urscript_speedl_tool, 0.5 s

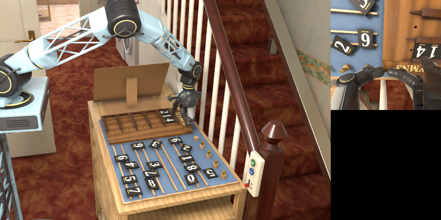R 125 855 1536, -1 100 5, -30 -5 95, 6, tips 0 -16 158, 30 99 175, 0 13 160, -30 95 176. Camera 936, 1 46 89, 100 -3 0

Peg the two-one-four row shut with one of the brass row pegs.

speedl(in_tool([0.072, 0.136, 0.016, 0.00, 0.00, 0.00]), a=5)
rq_move(255)
set_thumb([0.000, 0.000, 0.000])
set_index([0.000, 0.000, 0.000])
set_middle([0.000, 0.000, 0.000])
set_ring([0.000, 0.000, 0.000])
